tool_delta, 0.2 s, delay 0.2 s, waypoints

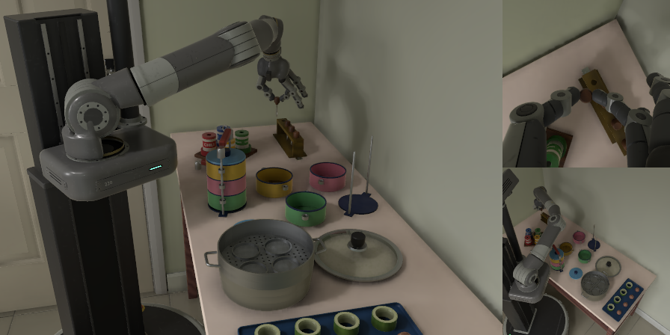R 91 539 1761, 13 91 39, 95 0 -32, 16, tips 0 -21 175, 30 95 176, 0 18 177, -30 95 176. Base. Camera 707, 0 43 91, 100 1 0

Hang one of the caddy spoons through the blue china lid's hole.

R443432465511500474486t500508497i500500500m500488496r500500500 B501500500
